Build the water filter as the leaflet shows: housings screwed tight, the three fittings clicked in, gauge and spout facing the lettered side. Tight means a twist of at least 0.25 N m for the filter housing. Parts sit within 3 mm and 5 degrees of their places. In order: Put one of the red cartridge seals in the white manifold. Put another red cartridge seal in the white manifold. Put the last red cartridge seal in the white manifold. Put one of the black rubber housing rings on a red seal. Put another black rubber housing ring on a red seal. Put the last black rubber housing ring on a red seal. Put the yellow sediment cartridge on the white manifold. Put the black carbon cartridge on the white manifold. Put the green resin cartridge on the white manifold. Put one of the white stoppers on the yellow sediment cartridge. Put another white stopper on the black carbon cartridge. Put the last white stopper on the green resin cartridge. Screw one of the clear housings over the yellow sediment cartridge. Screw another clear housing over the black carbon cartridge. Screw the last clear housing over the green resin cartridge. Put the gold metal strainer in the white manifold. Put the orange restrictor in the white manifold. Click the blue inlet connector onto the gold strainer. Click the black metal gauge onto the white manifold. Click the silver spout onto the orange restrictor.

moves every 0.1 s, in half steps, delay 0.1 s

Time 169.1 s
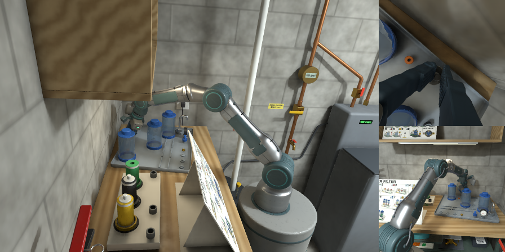C525 R422663558460590516465469589012e535584512

R503392499
R504378497
R504382488
R513412453498496499500
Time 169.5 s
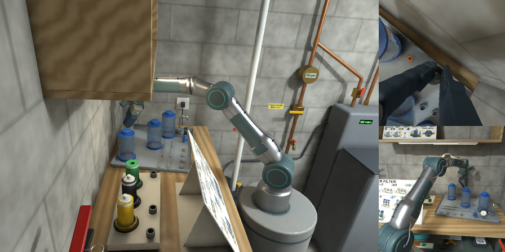C525 R423640558459590516465469589012e537582511

R525450414498492499500
R532476388500490500500
R534490380498490499500
R534498378497490498500
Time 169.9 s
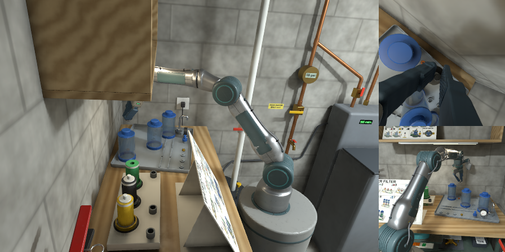C525 R428630539459590513460469587012e546571500

R535500379498490496500
R536498379499490497500
R536496378498490499500
R536496379497490498500
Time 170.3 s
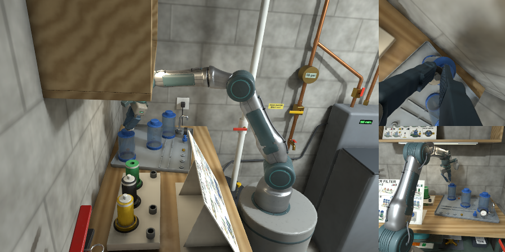C525 R435631512459591510454470584012e556563489

R535496380497488498500
R535498380498488499500
R534498380497490500500
R535498382496490499500
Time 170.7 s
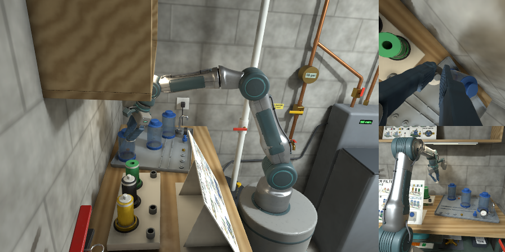C525 R442631486459591506447471580012e564559481

R534502393497490497500
R523516430
R509530468497496500500
R504524493497498500500
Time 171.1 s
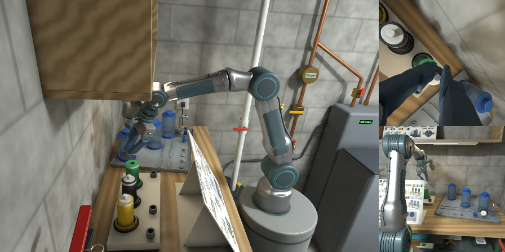C525 R448633466459591503443472577012e566558477

hold
hold
hold
hold
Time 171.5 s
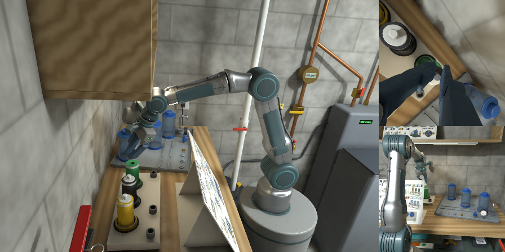C525 R448636466459591502443473577012e566558477

hold
R503498503
hold
R503498503
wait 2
R501508501500500503500
R501518501
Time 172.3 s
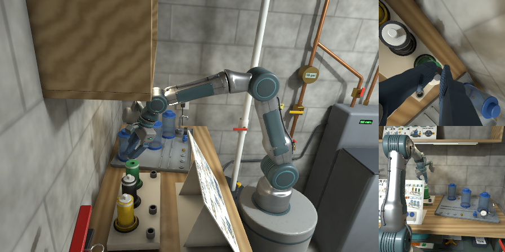C525 R448637466459591502443472577012e566558477

R501520501500500503500
R503516500
R503514500
R503512500500500500510
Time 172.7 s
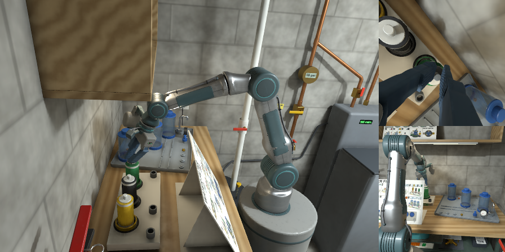C525 R448641466458590502443471577012e566558477

R501506501500500500506
hold
hold
R504498501
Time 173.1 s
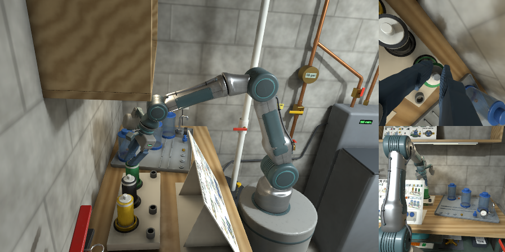C525 R447642466458591502443471577018e565558477

R503498503
R502496504
hold
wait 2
R501474501
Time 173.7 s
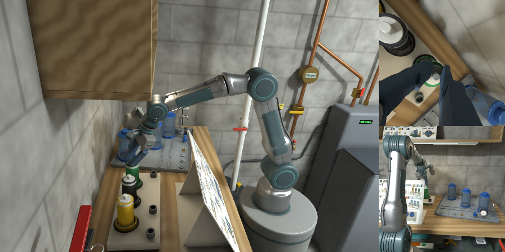C525 R447642467458591502443471577018e565559477

R503454506503498500503
R506448527508482500500
R508458551517464499504
R509470567521454499500
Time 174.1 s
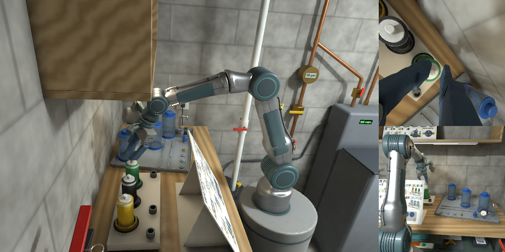C525 R448634470458591502436468570024e568557479

R511482571523450499504
R510486573524450501500
R509486574527448499503
R510486574525448498500
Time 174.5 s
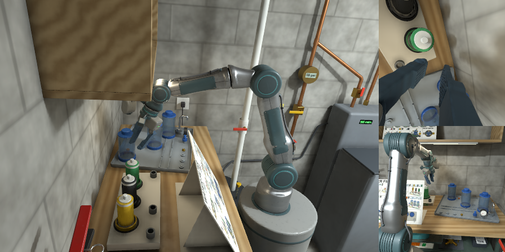C525 R449630486457590502416459535031e571556483

R511486574525448499504
R511486573526448499500
R510486573526450498503
R511488572526450499500
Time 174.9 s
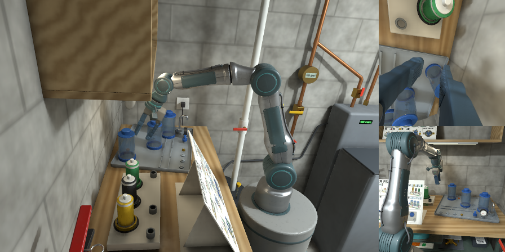C525 R451628501457590502410457491039e572556488

R510488574526448499504
R511486574525448499500
R510486573526448498503
R511488573525448498500
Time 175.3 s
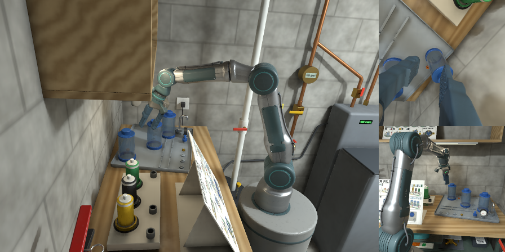C525 R452626518457590502421463450046e571557492

R511486573526450499504
R511486573526450499500
R509488570525448499503
R510488571526448499500
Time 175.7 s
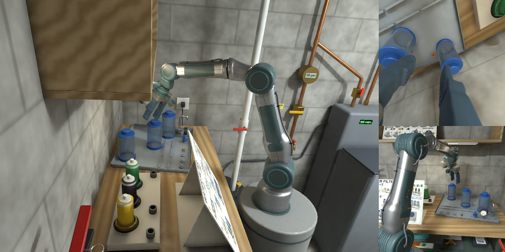C525 R454623533456590502448476418053e570558497

R510488571526450499503
R510488570527450499500
R510492565523454499500
R508504546516468500500
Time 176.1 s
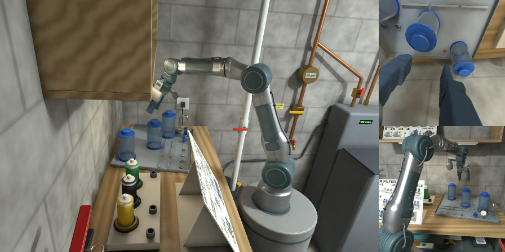C525 R456621549456590502483494402056e567560503

R504518524510482499500
R503514508
R502504500
hold
